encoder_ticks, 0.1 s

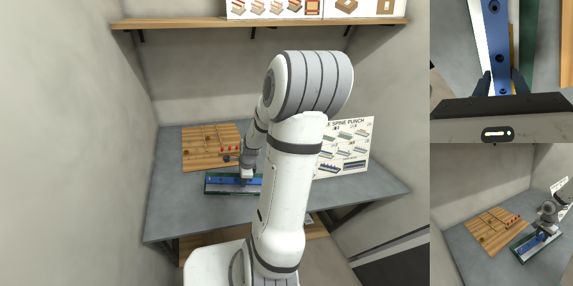R joints 12 17 136 1 27 89, 406 -69 62, 0 1 -100, 98 -20 0, 41. Torso joints 434. Base. Camera 6 136 692, 73 -13 -67, -17 -98 0
2180,2238,3597,2057,2358,3066,41,434,0,0,2048

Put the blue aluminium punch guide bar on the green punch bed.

2180,2234,3597,2057,2361,3066,49,434,0,0,2048
